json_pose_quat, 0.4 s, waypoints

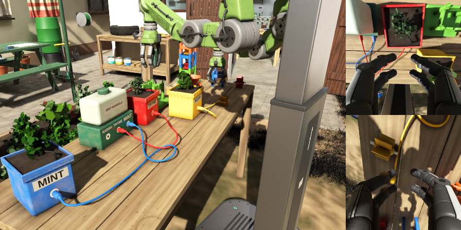R 430 -322 119, -1 0 -100, 91 42 0, 27, tips 18 -21 146, 18 22 146, -18 22 146, -18 -21 147. L 502 128 287, 1 0 -100, 27 -96 0, 27, tips 18 22 146, 18 -22 147, -18 -21 146, -18 22 147. Base. Camera -372 984 542, 61 -70 -38, -75 -66 -1
{"right": {"position": [0.430, -0.322, 0.119], "rotation": [0.004, -0.537, -0.844, -0.001], "gripper": 0.027, "thumb": [0.018, -0.021, 0.146], "index": [0.018, 0.022, 0.146], "middle": [-0.018, 0.022, 0.146], "ring": [-0.018, -0.021, 0.147]}, "left": {"position": [0.502, 0.128, 0.287], "rotation": [0.001, 0.991, 0.135, 0.003], "gripper": 0.027, "thumb": [0.018, 0.022, 0.146], "index": [0.018, -0.022, 0.147], "middle": [-0.018, -0.021, 0.146], "ring": [-0.018, 0.022, 0.147]}, "base": [0.000, 0.000, 0.000]}

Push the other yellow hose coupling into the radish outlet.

{"right": {"position": [0.409, -0.366, 0.055], "rotation": [0.003, -0.653, -0.758, -0.004], "ring": [-0.018, -0.022, 0.146]}, "left": {"position": [0.501, 0.127, 0.287], "rotation": [0.000, 0.991, 0.135, 0.003], "index": [0.018, -0.021, 0.147], "ring": [-0.018, 0.021, 0.147]}}
